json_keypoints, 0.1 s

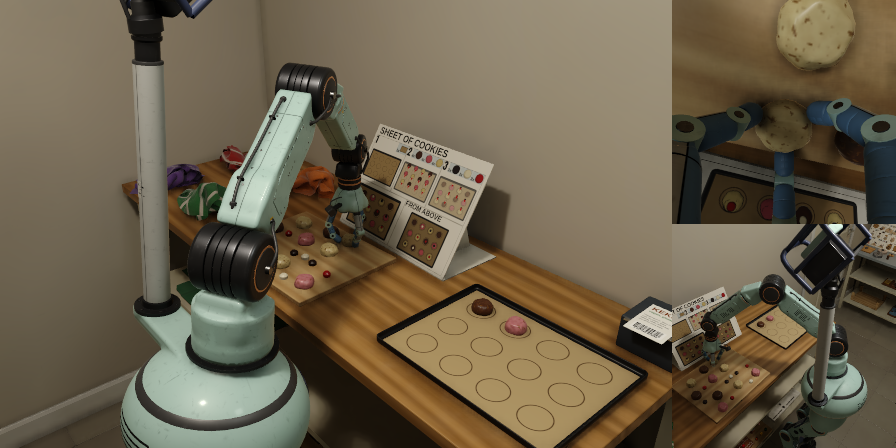R 478 300 30, -1 0 -100, 21 98 0, 41, tips 0 -28 146, 26 14 146, -25 15 146. Base. Camera -448 -835 797, 55 71 -44, 78 -62 -2
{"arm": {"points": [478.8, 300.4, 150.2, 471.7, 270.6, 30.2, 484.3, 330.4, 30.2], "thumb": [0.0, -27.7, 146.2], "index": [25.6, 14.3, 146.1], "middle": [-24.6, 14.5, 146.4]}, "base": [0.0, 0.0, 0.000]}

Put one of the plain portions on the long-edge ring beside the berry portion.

{"arm": {"points": [478.9, 297.8, 159.2, 473.4, 275.9, 39.2, 482.7, 320.0, 39.2], "thumb": [0.0, -19.7, 143.7], "index": [13.7, 8.5, 141.9], "middle": [-13.7, 8.1, 141.9]}, "base": [0.0, -0.1, 0.000]}
